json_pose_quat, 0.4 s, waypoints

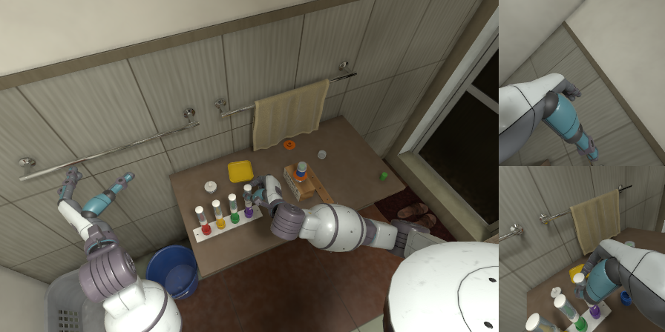R 651 21 216, 56 47 -68, 64 -77 1, 10, tips 22 38 153, 23 80 154, 9 55 79. L 680 406 525, 85 -52 -10, -52 -86 3, 119, tips 21 13 152, 30 -130 154, 6 -130 154. Base. Camera 176 224 1106, 53 -23 -82, -42 -91 -2
{"right": {"position": [0.651, 0.021, 0.216], "rotation": [0.135, -0.860, -0.315, -0.378], "gripper": 0.010, "thumb": [0.022, 0.038, 0.153], "index": [0.023, 0.080, 0.154], "middle": [0.009, 0.055, 0.079]}, "left": {"position": [0.680, 0.406, 0.525], "rotation": [0.192, 0.717, -0.188, 0.643], "gripper": 0.119, "thumb": [0.021, 0.013, 0.152], "index": [0.030, -0.130, 0.154], "middle": [0.006, -0.130, 0.154]}, "base": [0.000, 0.000, 0.000]}

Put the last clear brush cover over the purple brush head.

{"right": {"position": [0.651, 0.021, 0.195], "rotation": [0.136, -0.860, -0.315, -0.377], "gripper": 0.000, "thumb": [0.022, 0.046, 0.151], "index": [0.024, 0.073, 0.153], "middle": [0.009, 0.055, 0.080]}, "left": {"position": [0.681, 0.406, 0.525]}}
